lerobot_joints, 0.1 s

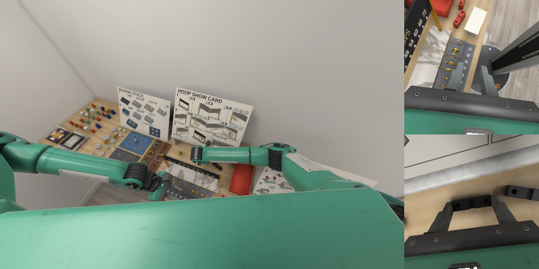R joints 45 16 -92 85 -152 79 109, 501 -33 24, 28 -16 -95, -48 -88 0, 71. L joints 74 51 -126 134 -121 28 -21, 263 96 202, -18 -60 -78, -95 30 -1, 30. Torso joints 908. Base. Camera 128 -3 839, 58 -4 -82, -6 -100 0
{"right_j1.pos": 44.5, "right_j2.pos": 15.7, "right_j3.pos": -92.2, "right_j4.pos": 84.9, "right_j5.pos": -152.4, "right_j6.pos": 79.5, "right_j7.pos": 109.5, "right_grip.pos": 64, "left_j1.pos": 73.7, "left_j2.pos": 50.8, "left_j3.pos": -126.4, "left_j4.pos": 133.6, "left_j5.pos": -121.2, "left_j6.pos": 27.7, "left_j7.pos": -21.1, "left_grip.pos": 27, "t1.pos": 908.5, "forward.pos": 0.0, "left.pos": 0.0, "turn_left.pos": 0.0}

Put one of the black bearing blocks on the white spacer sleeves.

{"right_j1.pos": 44.9, "right_j2.pos": 16.2, "right_j3.pos": -92.0, "right_j4.pos": 86.2, "right_j5.pos": -152.2, "right_j6.pos": 80.4, "right_j7.pos": 109.6, "right_grip.pos": 55, "left_j1.pos": 73.6, "left_j2.pos": 50.8, "left_j3.pos": -126.4, "left_j4.pos": 133.6, "left_j5.pos": -121.2, "left_j6.pos": 27.7, "left_j7.pos": -21.1, "left_grip.pos": 27, "t1.pos": 908.6, "forward.pos": 0.0, "left.pos": 0.0, "turn_left.pos": 0.0}
